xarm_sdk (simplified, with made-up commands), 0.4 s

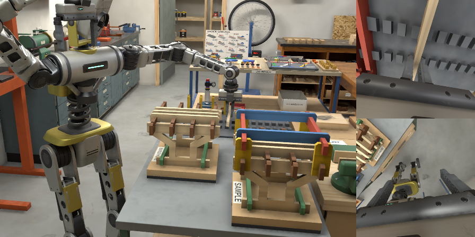R 300 -200 491, 0 0 -100, 0 -100 0, 110. L 335 616 72, 1 0 -100, 86 51 1, 11. Base. Camera 1329 -901 661, -62 71 -32, 75 66 1
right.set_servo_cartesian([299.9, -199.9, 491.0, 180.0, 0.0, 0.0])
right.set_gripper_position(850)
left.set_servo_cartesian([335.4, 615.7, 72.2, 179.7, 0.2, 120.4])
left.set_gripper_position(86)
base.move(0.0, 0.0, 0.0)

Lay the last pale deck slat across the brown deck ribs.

right.set_servo_cartesian([300.3, -200.0, 490.8, 180.0, 0.0, 0.0])
left.set_servo_cartesian([351.8, 538.9, 138.1, 179.9, 0.3, 104.5])
left.set_gripper_position(0)
